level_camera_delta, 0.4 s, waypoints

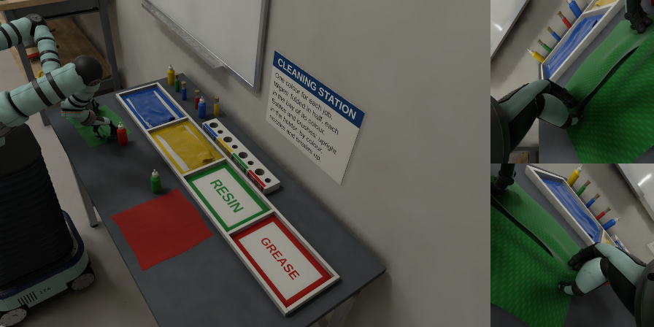R -501 1057 1256, 1 100 1, 81 -1 59, 36, tips 13 18 104, 17 66 106, 3 67 105. L -607 1058 1401, 1 100 1, -81 1 -59, 14, tips 13 -30 103, 17 -51 105, 4 -62 105. Base. Camera 1066, 5 68 73, 100 -7 0

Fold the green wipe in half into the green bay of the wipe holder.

R500501500500500501537t500475498i500510500m500514500 L501500500500500500505t500506501i500499500m499503500
